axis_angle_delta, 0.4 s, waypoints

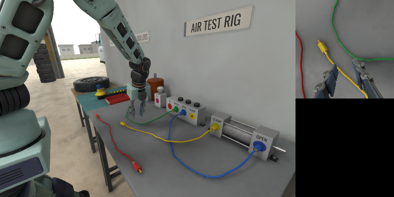R 485 56 92, 6 32 -94, 100 -9 3, 36. Base. Camera 186 -521 409, 51 79 -34, 83 -55 -5

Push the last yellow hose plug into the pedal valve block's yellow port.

position: -4.6 5.8 -0.5; rotation: 0.00 0.08 1.00 16.6
base: 0.0 0.0 0.0
